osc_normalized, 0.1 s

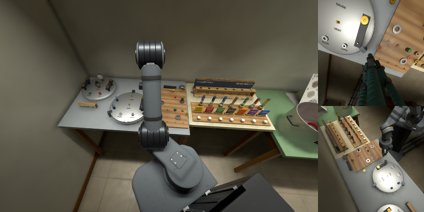R 530 -72 162, 3 9 -100, 53 -85 -6, 25. Base. Head -28 51. Camera 7 133 832, 55 -29 -78, -47 -88 0

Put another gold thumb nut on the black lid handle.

[0.064, 0.047, 0.017, 0.009, -0.025, 0.291, 0.74, 0.000, 0.000, 0.000, 0.000, 0.000]
